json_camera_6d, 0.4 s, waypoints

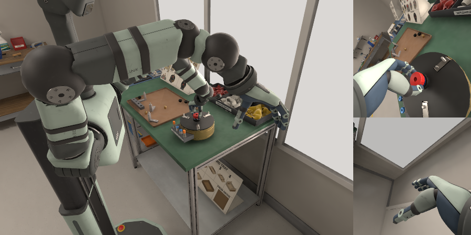R 186 14 515, 7 84 54, 100 -9 1, 81, tips 13 -10 103, 18 89 104, 3 89 105, -11 90 102. L 108 -15 1205, 8 84 54, 55 41 -73, 30, tips 12 -17 104, 20 -60 105, 5 -59 105, -8 -36 47. Base. Camera 762, -7 -84 -54
{"right": {"position": [0.186, 0.014, 0.515], "rotation": [-0.059, -0.539, 0.841, 0.996, -0.092, 0.011], "gripper": 0.081, "thumb": [0.013, -0.010, 0.103], "index": [0.018, 0.089, 0.104], "middle": [0.003, 0.089, 0.105], "ring": [-0.011, 0.090, 0.102]}, "left": {"position": [0.108, -0.015, 1.205], "rotation": [0.831, -0.357, 0.426, 0.550, 0.413, -0.726], "gripper": 0.030, "thumb": [0.012, -0.017, 0.104], "index": [0.020, -0.060, 0.105], "middle": [0.005, -0.059, 0.105], "ring": [-0.008, -0.036, 0.047]}, "base": [0.000, 0.000, 0.000]}

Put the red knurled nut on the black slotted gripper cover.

{"right": {"position": [0.186, 0.014, 0.515], "rotation": [-0.059, -0.538, 0.841, 0.996, -0.092, 0.011], "gripper": 0.081, "thumb": [0.013, -0.010, 0.103], "index": [0.018, 0.089, 0.104], "middle": [0.003, 0.089, 0.105], "ring": [-0.011, 0.090, 0.102]}, "left": {"position": [0.108, -0.010, 1.209], "rotation": [0.831, -0.358, 0.427, 0.550, 0.413, -0.726], "gripper": 0.015, "thumb": [0.013, -0.034, 0.100], "index": [0.019, -0.051, 0.103], "middle": [0.005, -0.051, 0.103], "ring": [-0.008, -0.036, 0.047]}, "base": [0.000, 0.000, 0.000]}
